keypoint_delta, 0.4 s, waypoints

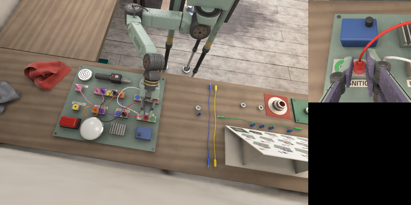R -9 698 204, -11 73 -68, -99 -1 15, 19. Base. Camera 772, 4 94 35, 100 -4 0

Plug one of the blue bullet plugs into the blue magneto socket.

R502409509506529535506529535 B500500500
